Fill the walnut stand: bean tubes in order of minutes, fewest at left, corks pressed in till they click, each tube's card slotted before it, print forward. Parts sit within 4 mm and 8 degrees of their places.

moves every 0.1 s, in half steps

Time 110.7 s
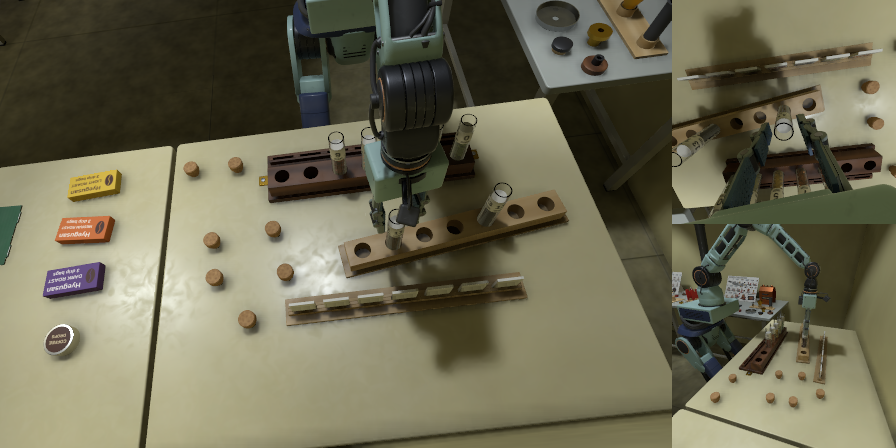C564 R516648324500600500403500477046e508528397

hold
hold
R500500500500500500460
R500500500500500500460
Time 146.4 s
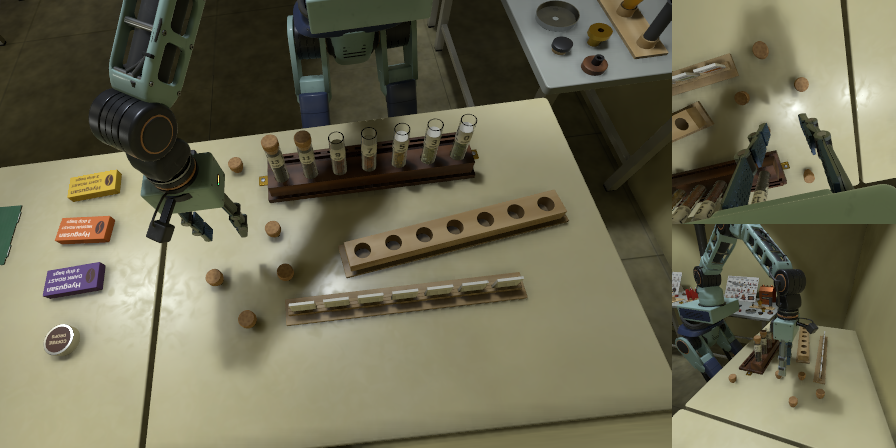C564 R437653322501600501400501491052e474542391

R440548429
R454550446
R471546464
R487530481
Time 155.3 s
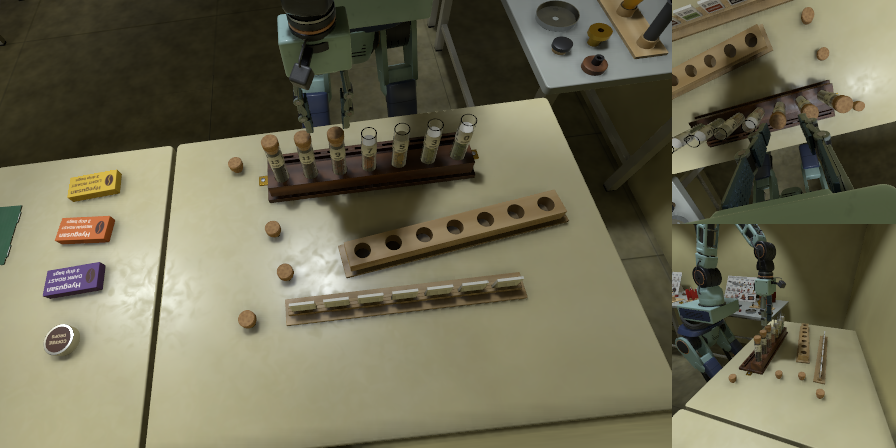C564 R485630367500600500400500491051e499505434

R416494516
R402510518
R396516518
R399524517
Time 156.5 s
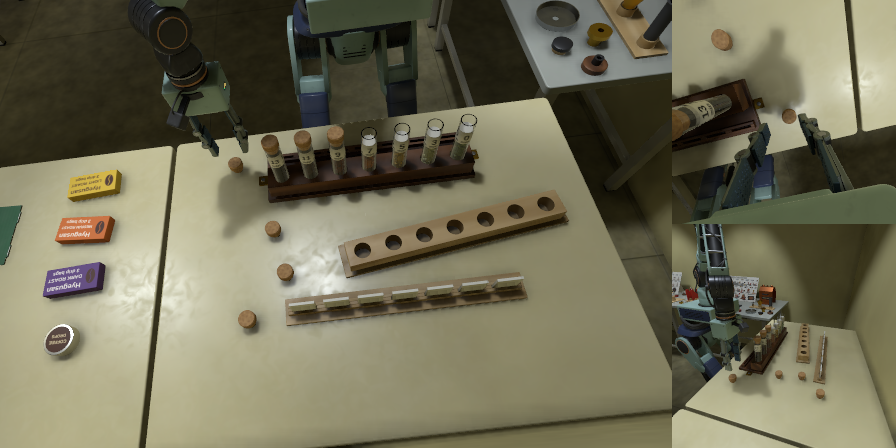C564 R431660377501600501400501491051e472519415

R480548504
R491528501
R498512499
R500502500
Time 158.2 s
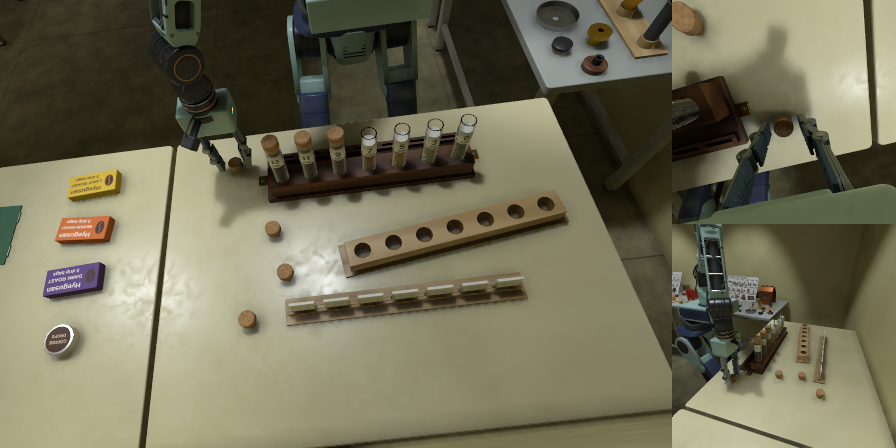C564 R430675378500600500401500490044e464528408

R500500500500500500460
R500500500500500500462
hold
hold
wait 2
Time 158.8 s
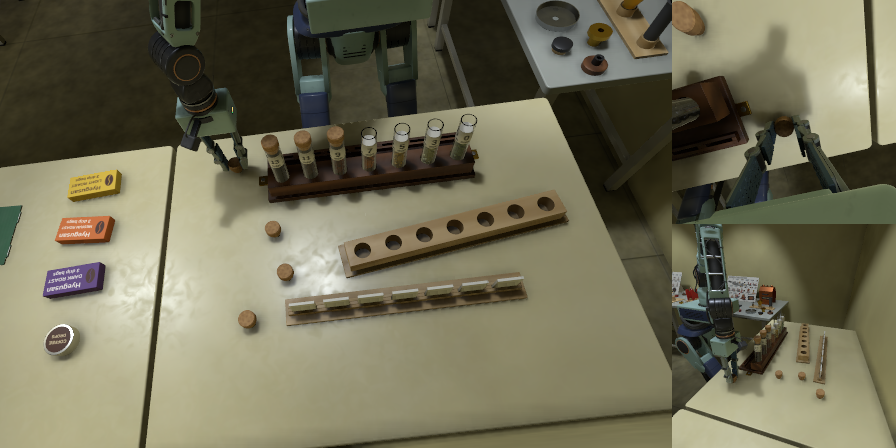C564 R430674378500600500401500490030e464528408

R502486501
R504468501
R517442499
R533422496
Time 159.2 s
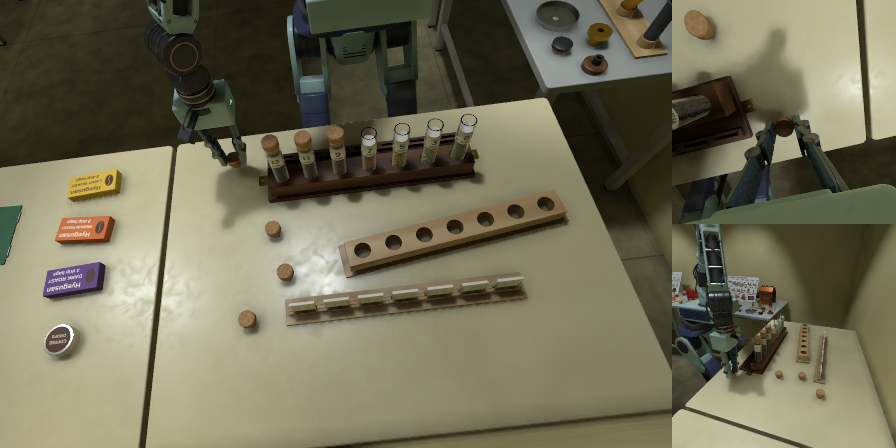C564 R431670378500600500401500490030e467524411

R548410494
R559410493
R563412492
R566414491
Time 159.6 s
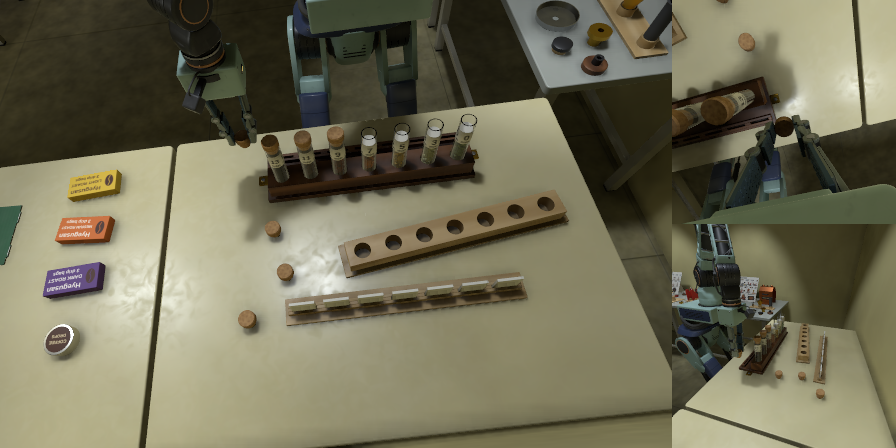C564 R443648376499600499401499490030e481512422

R572418491
R580426491
R590440488
R599454485
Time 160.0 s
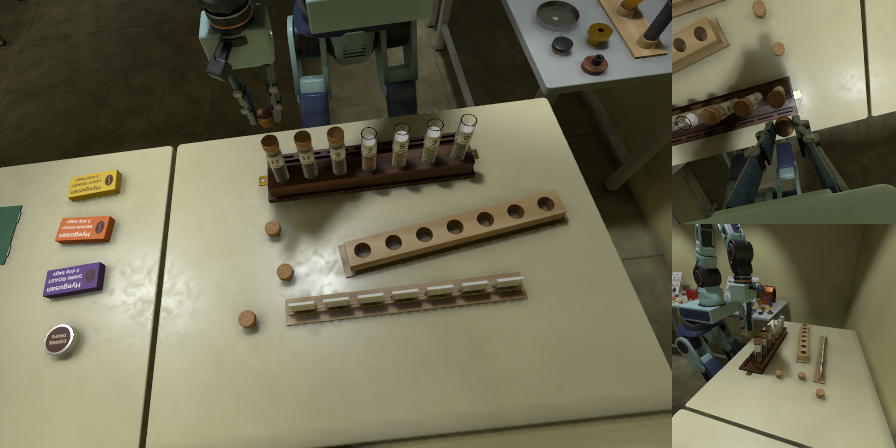C564 R460632374499600500401499490030e492505435

R605474484
R609486486
R609492486
R607496487
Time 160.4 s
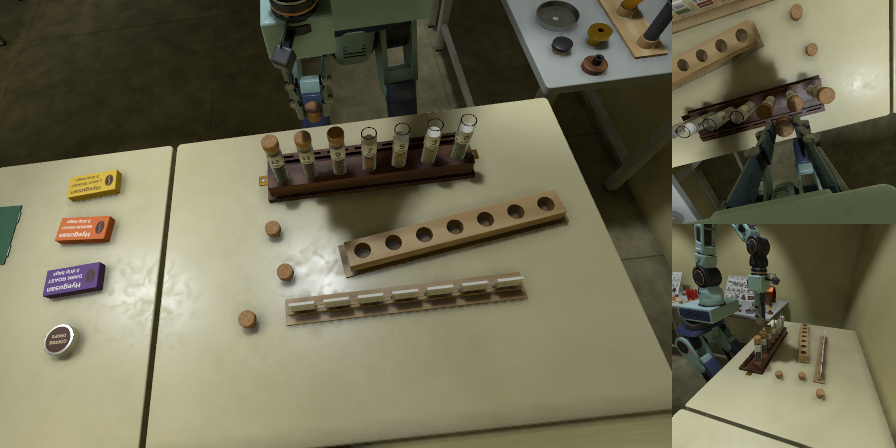C564 R481628371499600500401499490030e498503439

R603500486
R594506487
R568520490
R538530493
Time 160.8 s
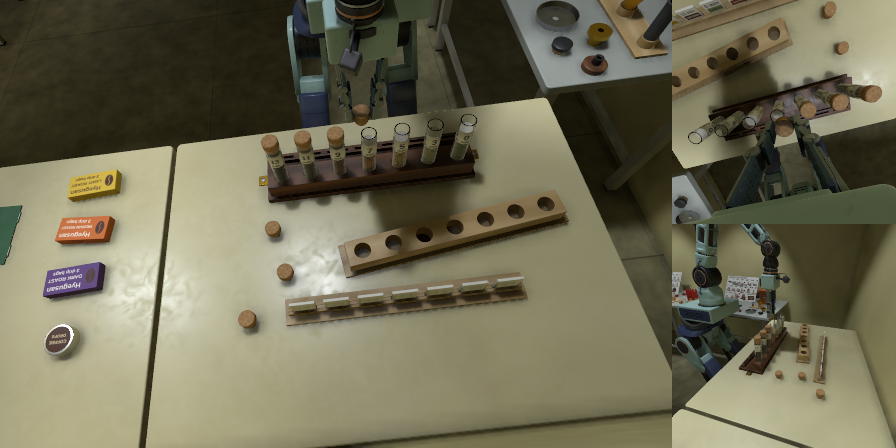C564 R503629368499600500401499490030e502504437

R515526498
R504514499
hold
R498502499
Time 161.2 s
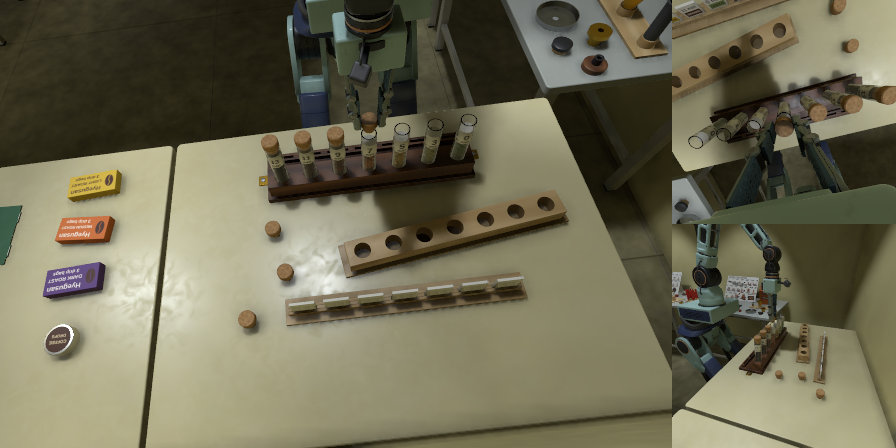C564 R506633367500600500401500490030e503505434

hold
hold
hold
R500504500
R500510500
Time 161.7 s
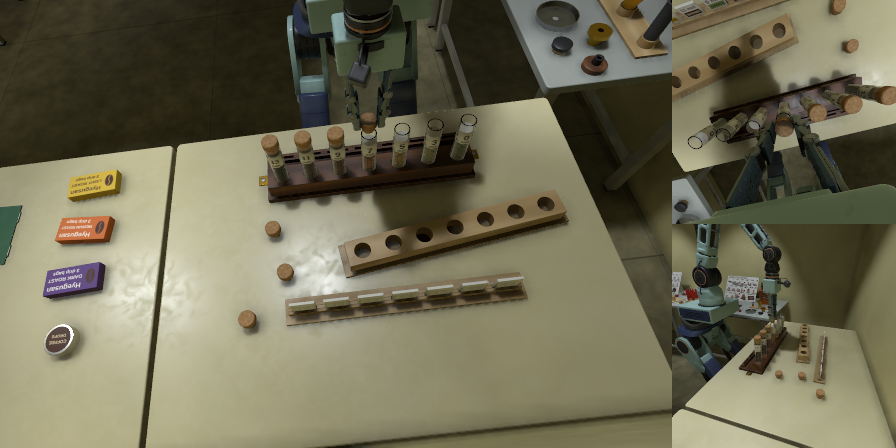C564 R505633367500600500401500490030e503505434

R500516500
R500518500
R500520500
R500520500
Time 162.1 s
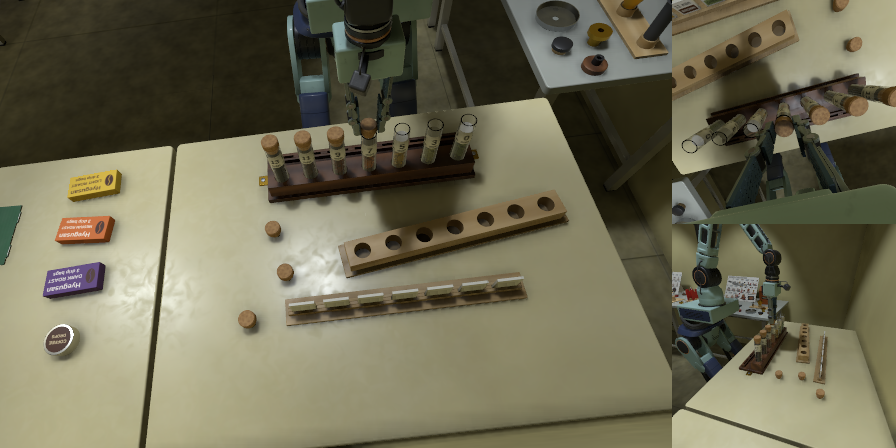C564 R505637368500600500401500490030e503506431

R500518500
R500518500
R500518500
R500524500
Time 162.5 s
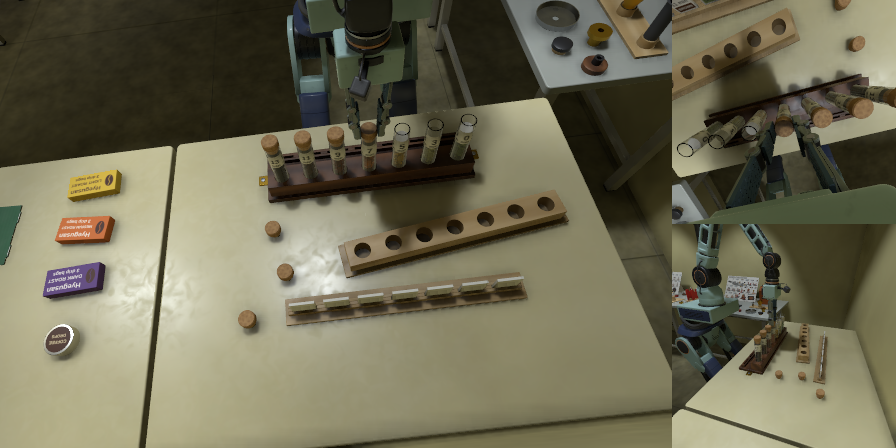C564 R505639367500600499401500490030e503506429

R499524502
R499518504
R499506502
R499492502
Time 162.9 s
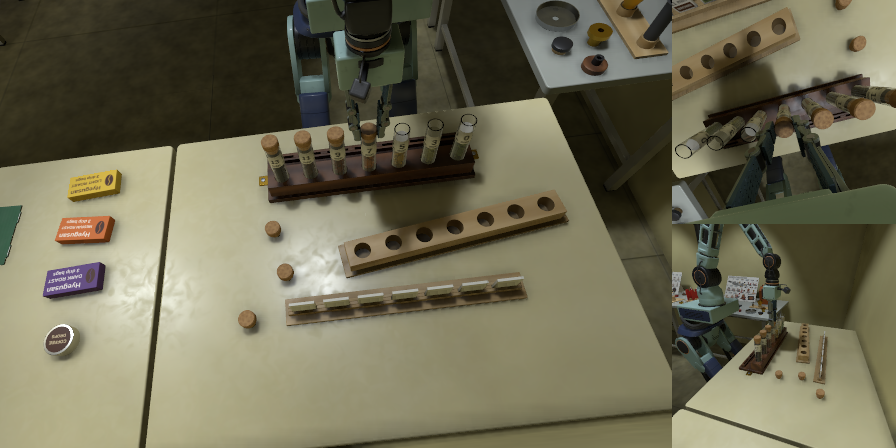C564 R505640367500600499401500490030e503507429

R499480502
R499474502
R500482500
hold
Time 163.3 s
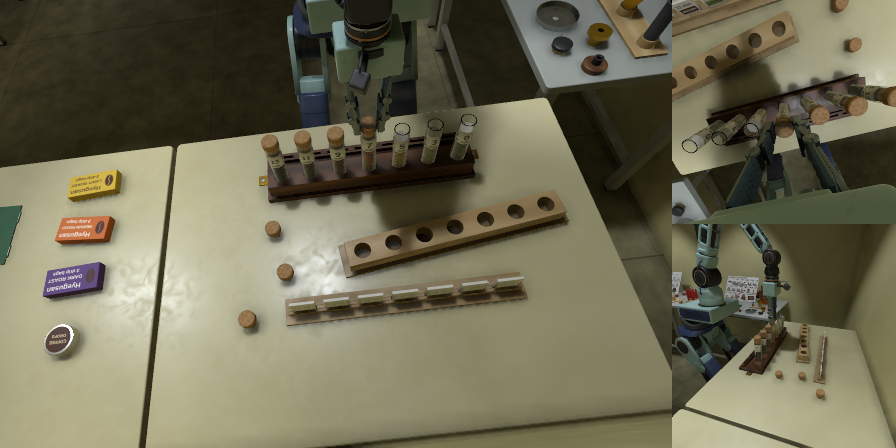C564 R505636367500600499401500490030e503506432

hold
hold
hold
R500508500
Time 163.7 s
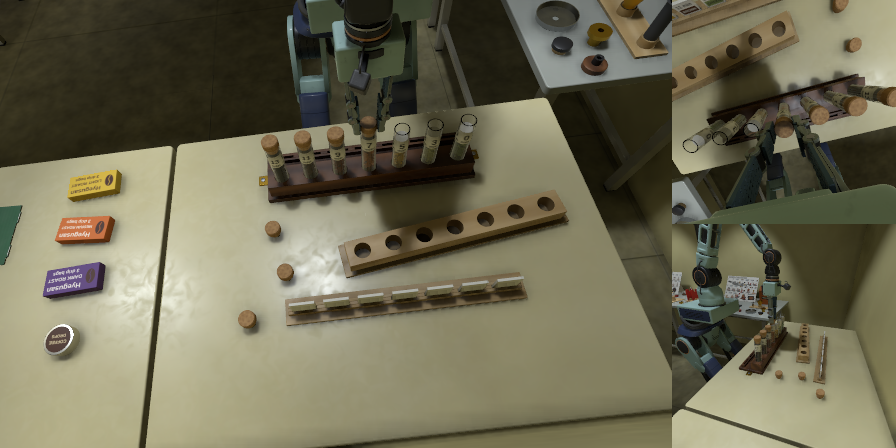C564 R505636367500600500401500490030e503506432

R500518500
R500518500
R500512500500500500515
R500506500
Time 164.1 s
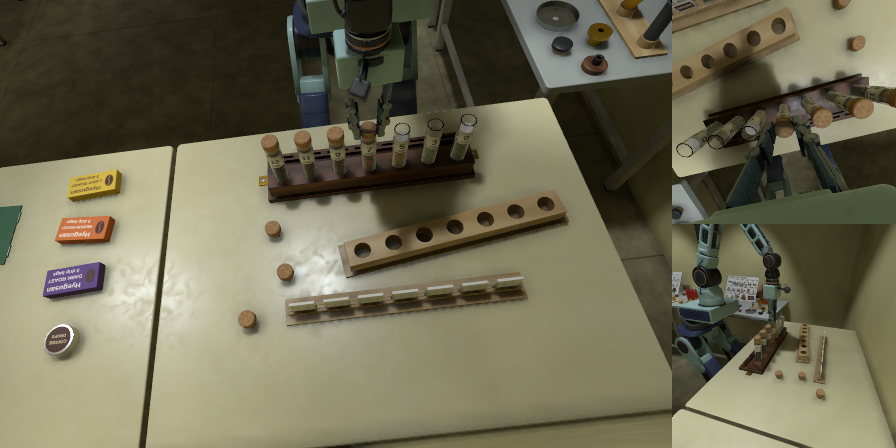C564 R505640367500600500401500490034e503506430

hold
hold
hold
hold
R500486500
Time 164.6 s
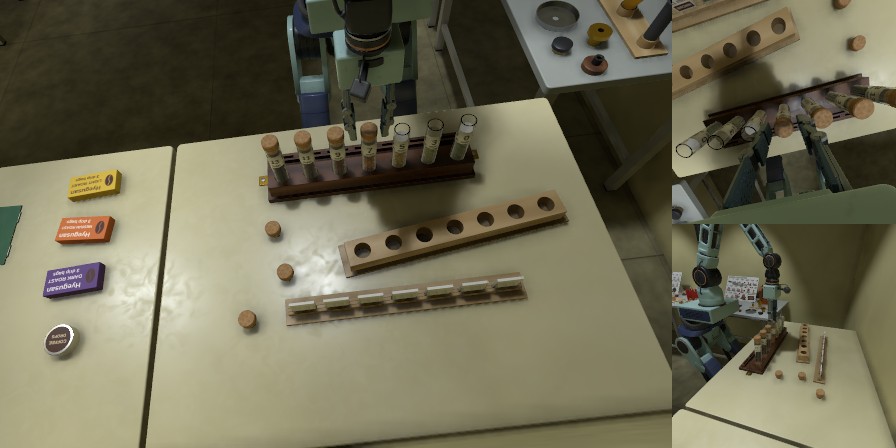C564 R505639367500600500401500490045e503507429

R500470500500500500507
R495454494
R486452483
R468478461498500499500
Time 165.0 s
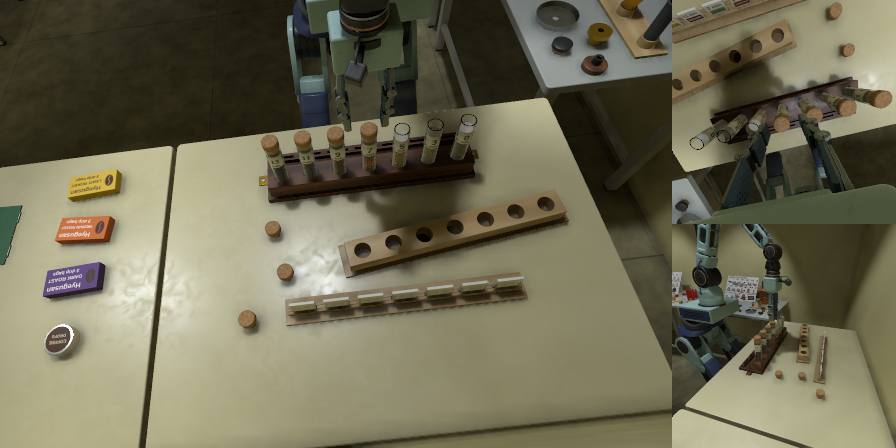C564 R503630365500600499401500490052e502505434

R451506437496502499500
R441528421496502499500
R438534418496500501500
R434536415496500501500
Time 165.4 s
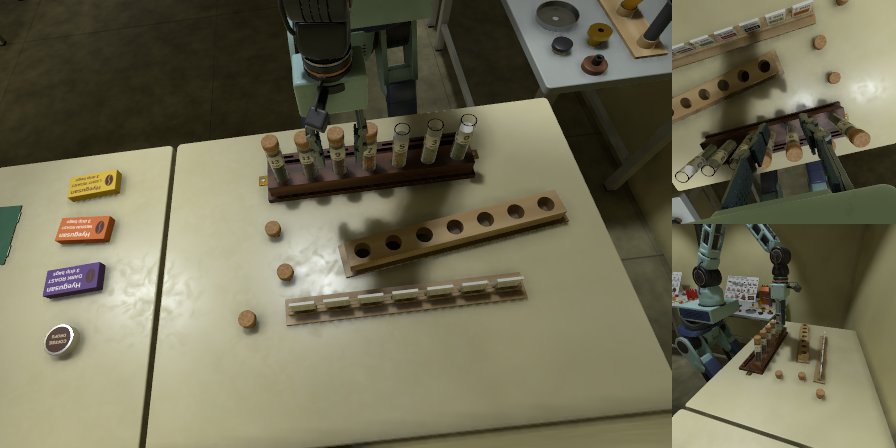C564 R490636348500600497400500490052e499510421

R436536415494500500500
R436536415494500500500e477546432
R434534415494500500500e475550433
R436534415494500500500
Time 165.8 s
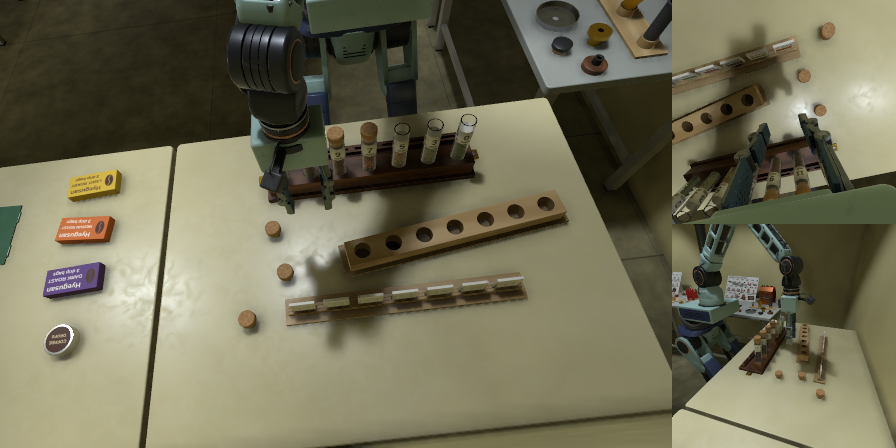C564 R476644330501600494400500490052e493521405

R434536415494500500500
R436536415494500500500
R436536415492500500500
R436534415491500501500
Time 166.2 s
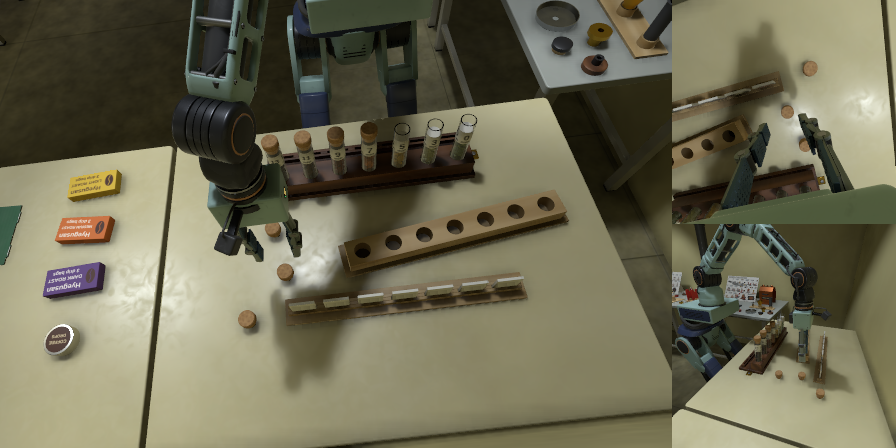C564 R464651314502600492400501490052e485535392

R436534415493500502500
R438536416494500500500
R441538421494500500500
R452538437494500500500
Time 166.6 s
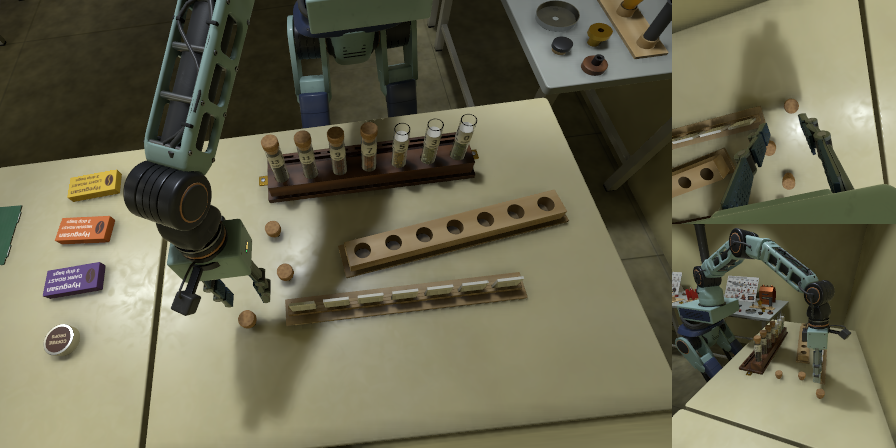C564 R449659295502599488400500490052e477556382

R467540452
R483532474496500501500
R495522488
R499508496
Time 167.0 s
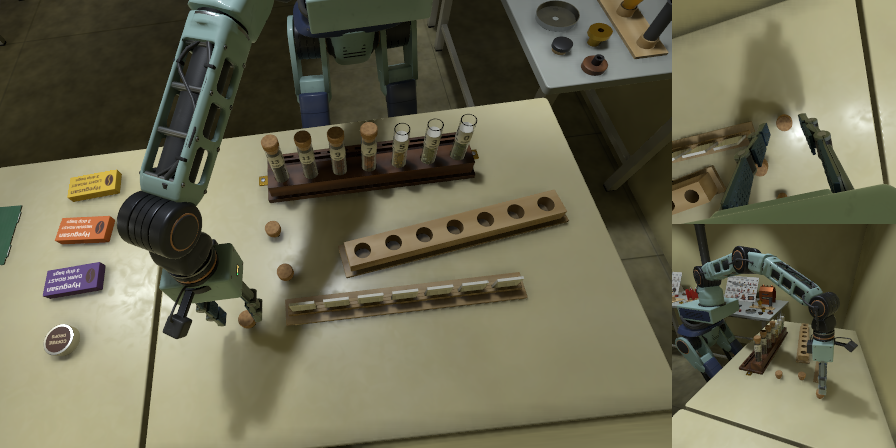C564 R445665290502599487400500490052e473569378

hold
hold
hold
hold
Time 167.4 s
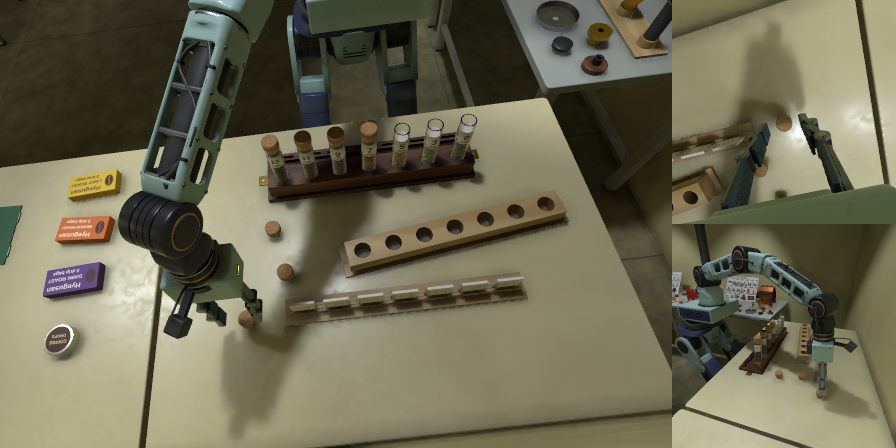C564 R445666290501599486400500490052e473569378

R501510503
R502522507
R501534504
R499538502
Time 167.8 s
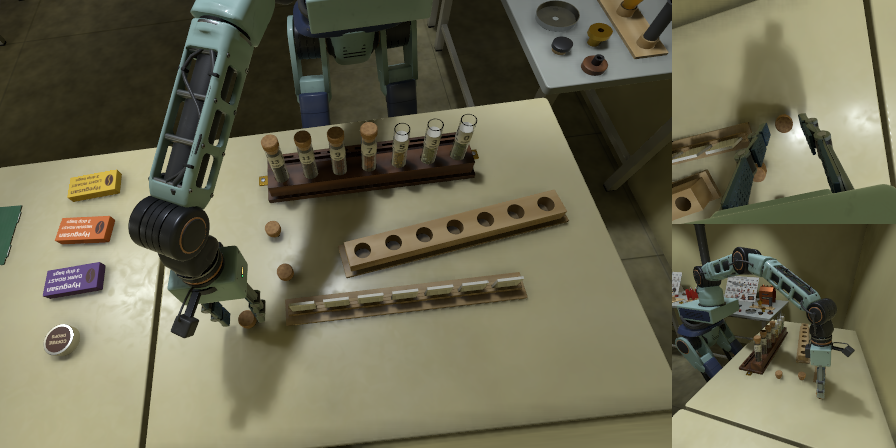C564 R445670291501599486400500490052e473570378

R500532500
R500520500
hold
hold
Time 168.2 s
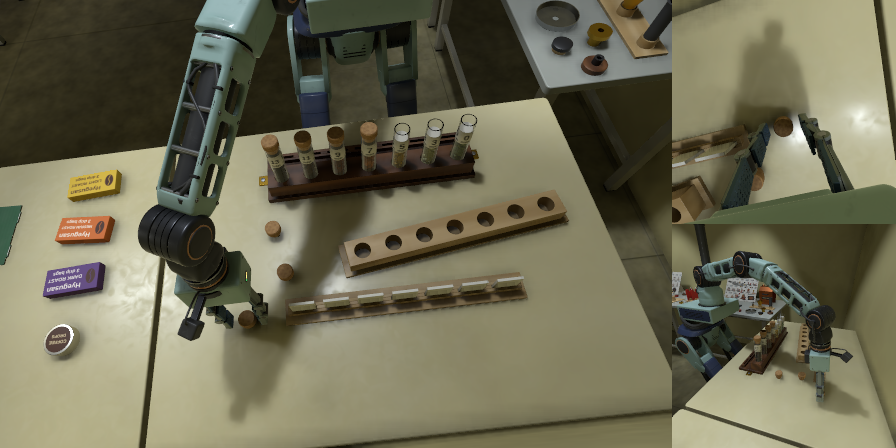C564 R445675291501599486400500490052e473573377

hold
R500500500500500500460
R500500500500500500460
R500500500500500500460
R500500500500500500460
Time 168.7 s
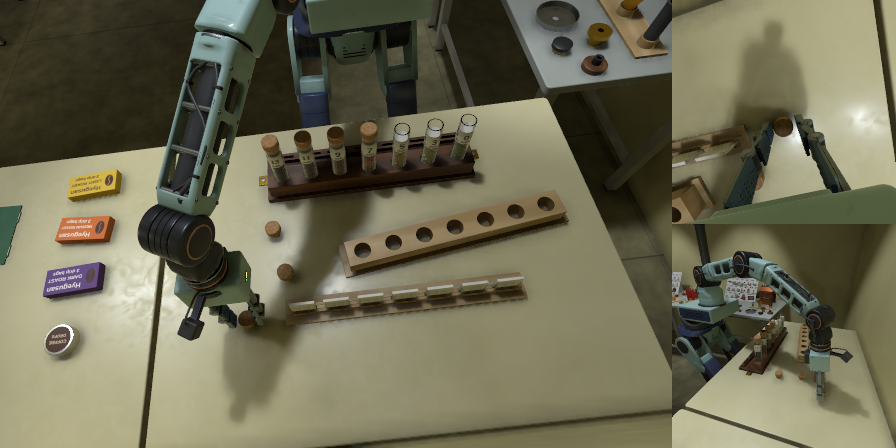C564 R445675291501599486400500490033e473573377

R500500500500500500466
hold
hold
hold
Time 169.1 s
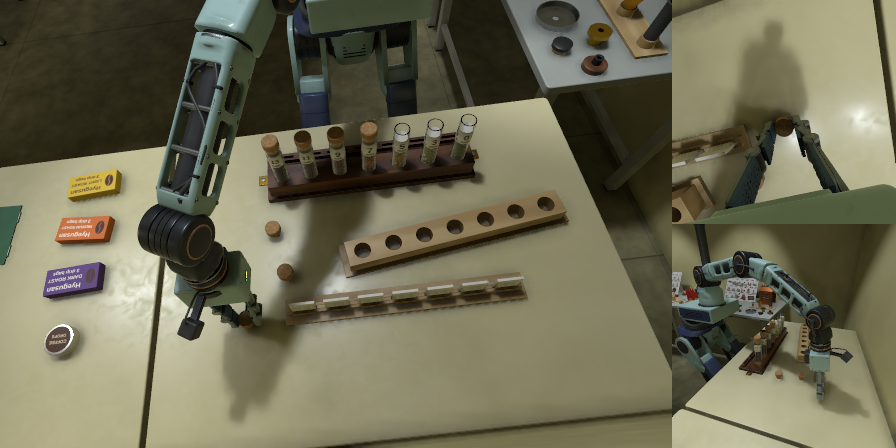C564 R445675291501599486400500490030e473573377

R502486501
R505470506
R520452523
R539444542
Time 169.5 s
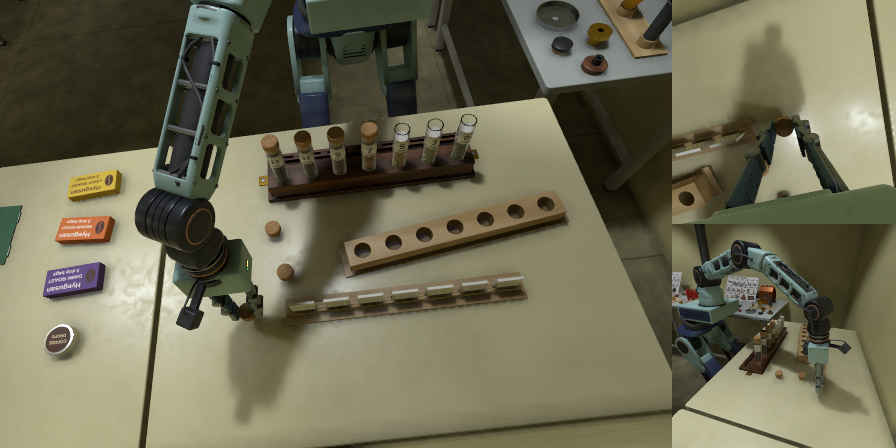C564 R448667294501599485400500490030e474565379

R557446560
R566452571
R567458573
R569460574
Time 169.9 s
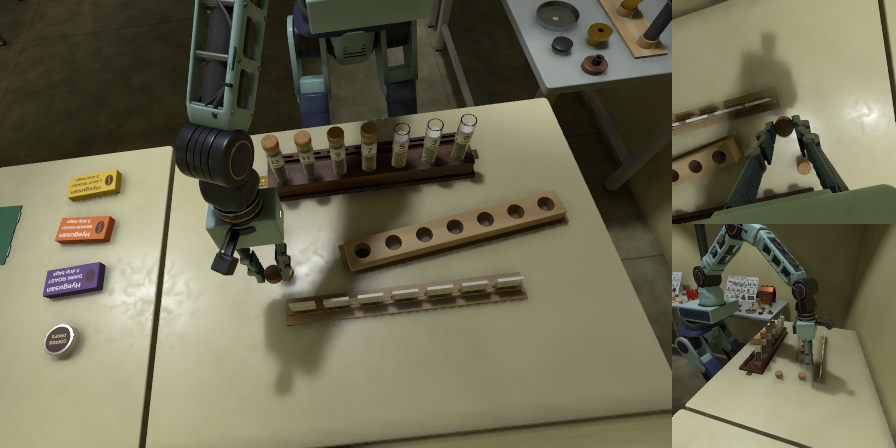C564 R463657309501599485401499490030e482541388

R571460576
R569460576
R569460574
R569462574
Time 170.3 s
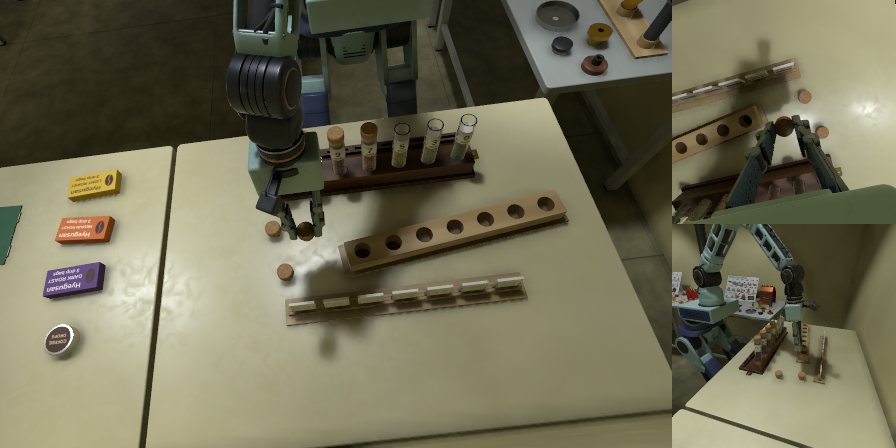C564 R478648325501599485401500490030e491525401

R571460574
R571460574
R569460574
R567460573
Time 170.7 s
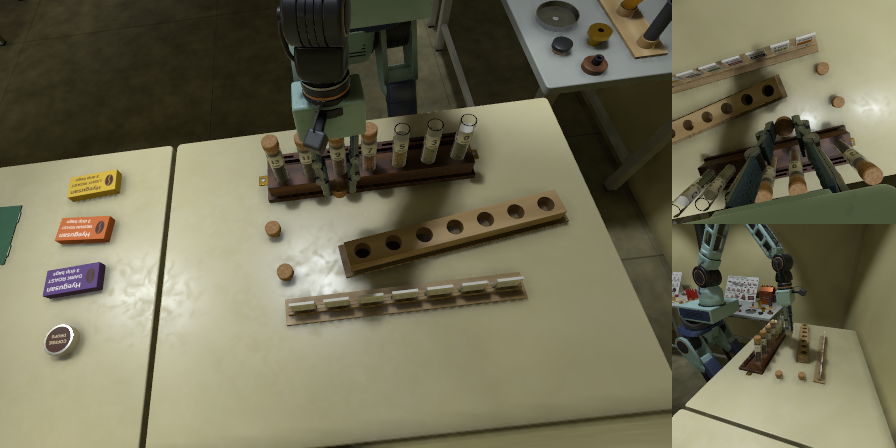C564 R491640339501599485401500490030e499513416

R570460572
R570462572
R570464572
R569466574
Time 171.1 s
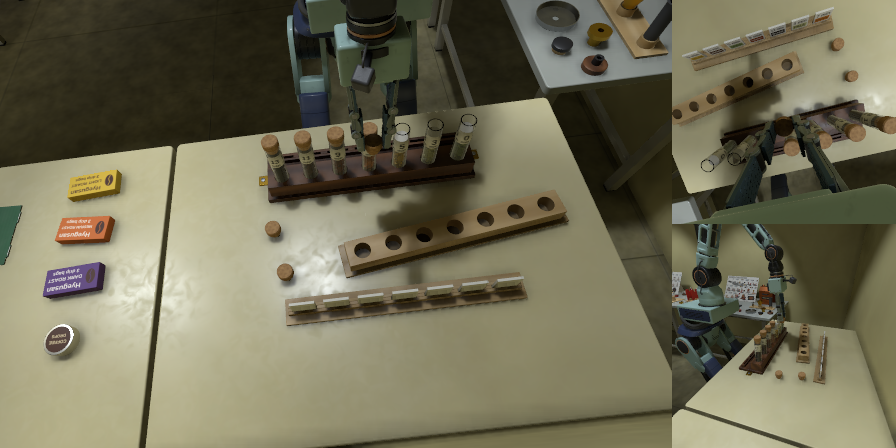C564 R509630357501599485401500490030e504505433

R566476571
R560490563
R543512545
R526528525
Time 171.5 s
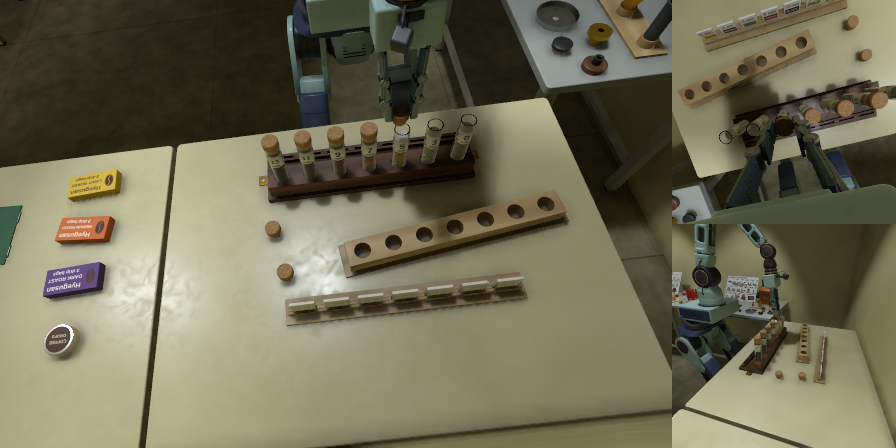C564 R520630369501599485401500490030e505502444

R512526510
R504514501
hold
R498502499
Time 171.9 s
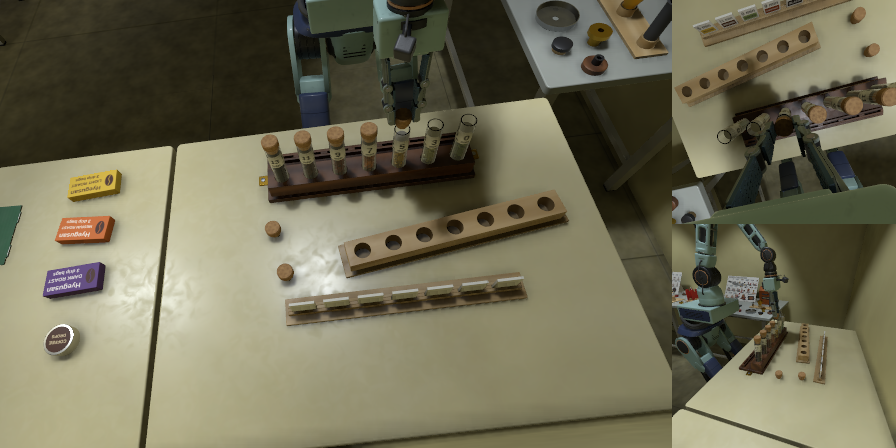C564 R521633370502599486401500490030e506503442

hold
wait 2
R501506498
R503512497
R503516499
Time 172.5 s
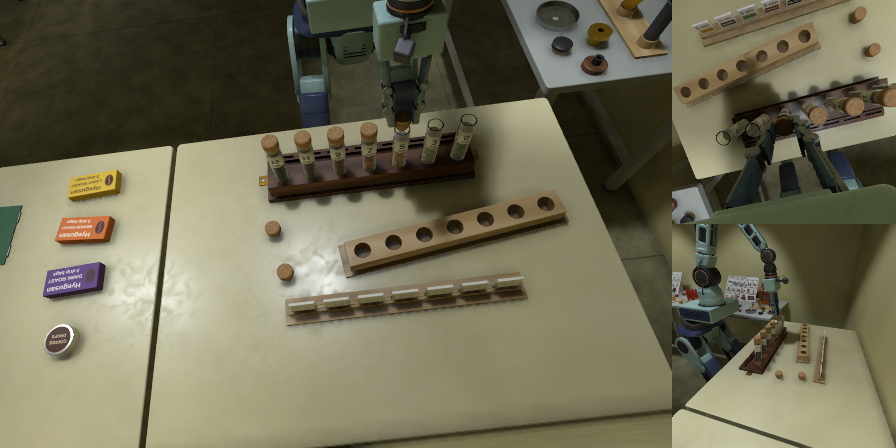C564 R521634369502599486401500490030e506503441

R500516500
R500518500
R500520500500502500500
R500520500
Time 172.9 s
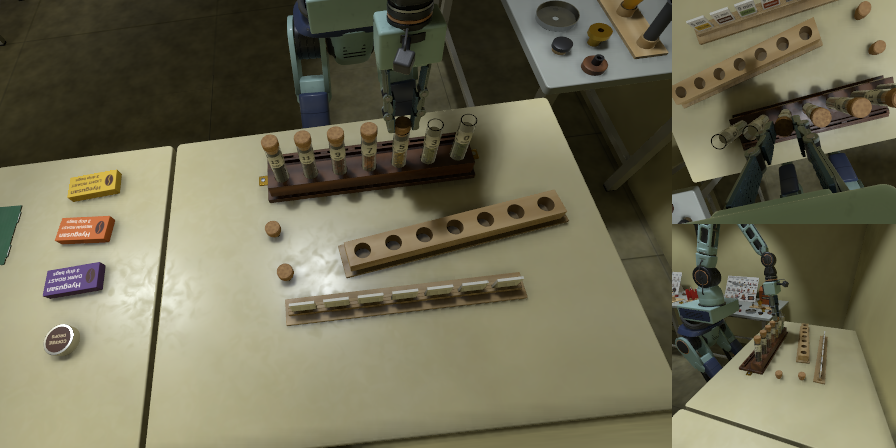C564 R521638369502599486401500490030e507504437

R500518500
R500522500
R499526502
R499524502
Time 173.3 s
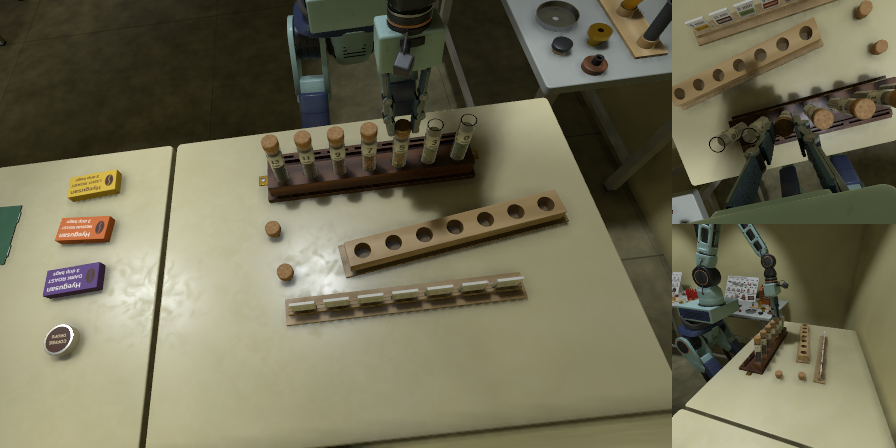C564 R521639369502599485400500491031e507504436

hold
R499508502
R499494504
R499482502
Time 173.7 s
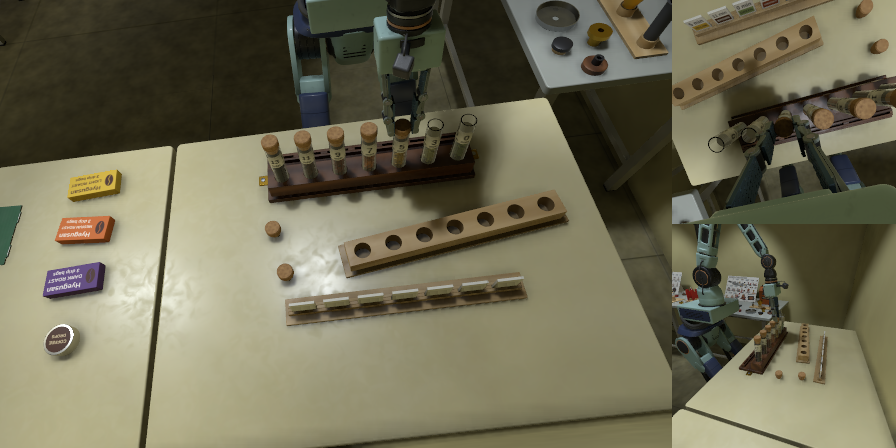C564 R521640369502599486400500491030e507504437

R500474500
R500482500
hold
hold
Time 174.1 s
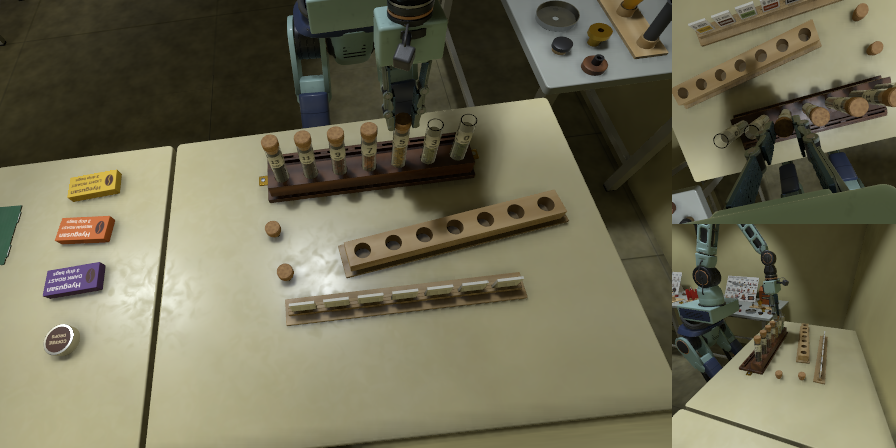C564 R521636369501599486400500491030e506504439

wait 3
R500508500
R500516500
R500518500
R500514500500500500514
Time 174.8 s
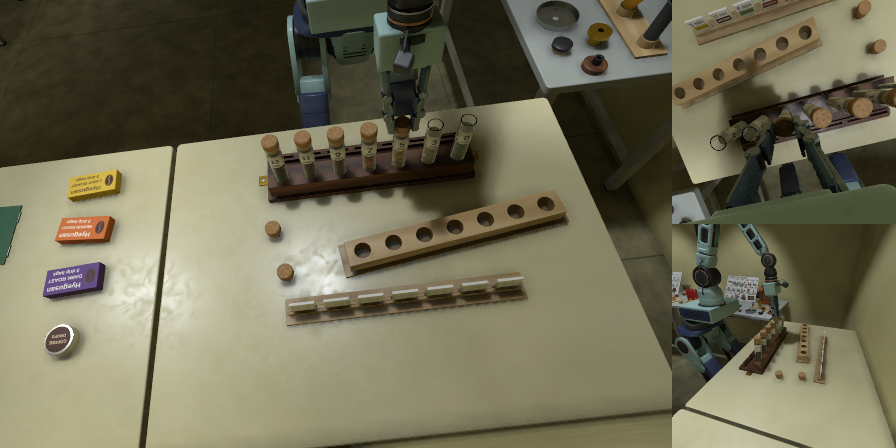C564 R521638369501599486400500491030e507504437

R500508500
hold
hold
hold
hold
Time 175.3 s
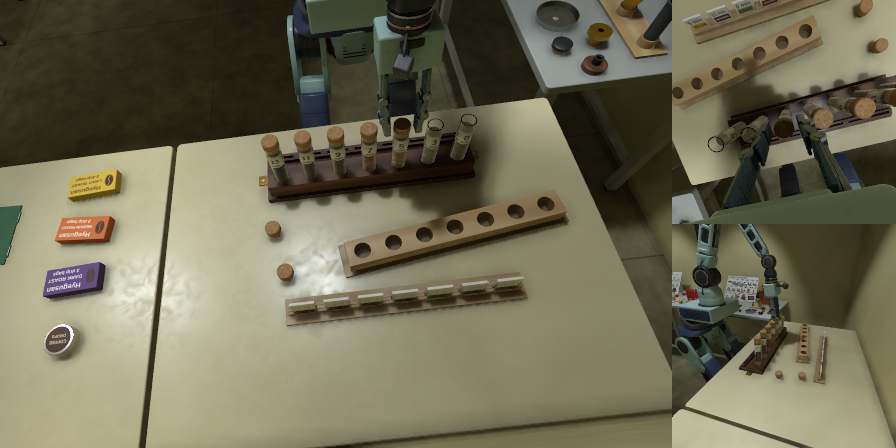C564 R521640369501599486400500491044e507504436

R500486500
R498470499500500500507
R494454498
R483450493502500501500
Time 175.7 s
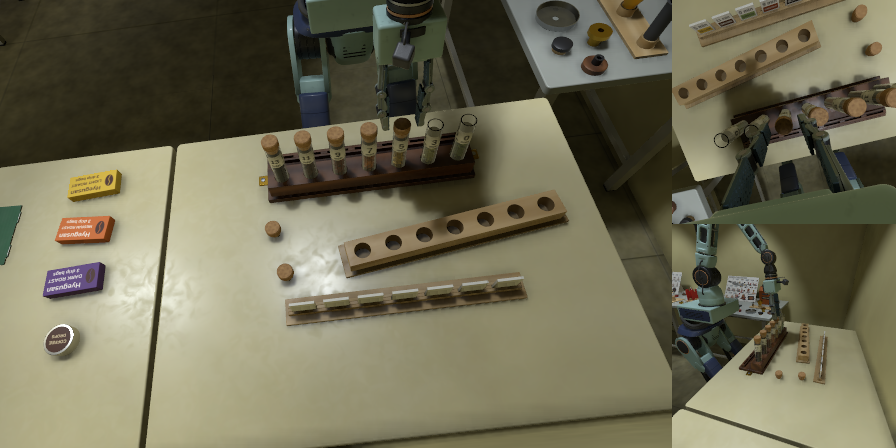C564 R520634369501599486400500490051e506503441

R458468479504500501500
R432492464506500500500
R416514455506500500500
R410524453504500501500
